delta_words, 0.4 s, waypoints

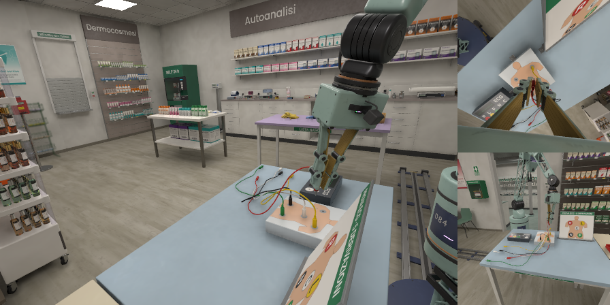R 229 265 549, -17 97 18, -98 -14 -16, 11. Camera 451, -2 30 95, 100 6 0

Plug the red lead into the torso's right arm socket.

R right 48 down 53 away 40 tipaway 15 ccw 7 tipright 3 close 11
